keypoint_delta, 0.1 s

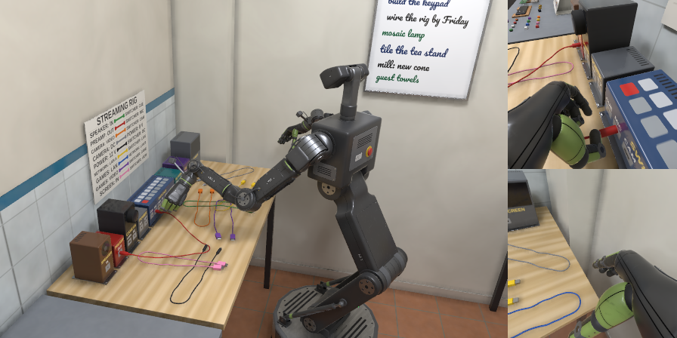R 201 848 2163, -40 88 -26, -52 2 86, 96, tips 15 -12 123, 21 106 124, 4 106 125, -13 107 122, -28 104 102. L -353 958 1651, -53 84 11, 18 -1 98, 12, tips 17 -28 106, 17 -66 108, 6 -43 75, -10 -40 68, -22 -39 59. Base. Camera 1826, 2 42 91, 100 -4 0

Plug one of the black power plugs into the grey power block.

R500500499501499501501499501t500500500r500500500l500500500 L518484470510502514503502526t500501500i499500500m500500499r500500499l501500501 B500500500
